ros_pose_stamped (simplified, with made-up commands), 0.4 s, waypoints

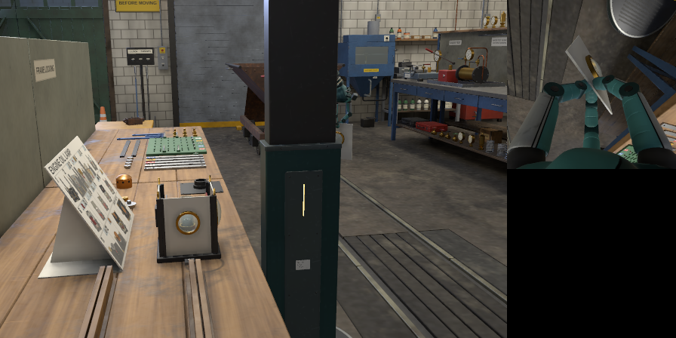R 370 -280 207, 0 0 -100, 13 99 0, 0, tips 0 -6 150, 9 5 151, -5 3 150. Base. Camera -1619 365 517, 96 -14 -23, -15 -99 -1
pose: {position: {x: 0.3702, y: -0.2802, z: 0.2073}, orientation: {x: 0.065, y: 0.998, z: 0.002, w: 0.001}}
gripper: {position: 0.0000}
thumb: {thumb_x: 0.0000, thumb_y: -0.0057, thumb_z: 0.1497}
index: {index_x: 0.0088, index_y: 0.0051, index_z: 0.1514}
middle: {middle_x: -0.0054, middle_y: 0.0031, middle_z: 0.1503}
base: {forward: 0.0000, left: 0.0000, turn_left: 0.000}

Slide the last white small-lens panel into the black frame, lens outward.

pose: {position: {x: 0.3707, y: -0.2803, z: 0.2073}, orientation: {x: 0.065, y: 0.998, z: -0.003, w: 0.000}}
gripper: {position: 0.0375}
thumb: {thumb_x: 0.0000, thumb_y: 0.0198, thumb_z: 0.1319}
index: {index_x: -0.0256, index_y: -0.0146, index_z: 0.1191}
middle: {middle_x: 0.0275, middle_y: -0.0159, middle_z: 0.1192}
base: {forward: 0.0000, left: 0.0000, turn_left: -0.182}
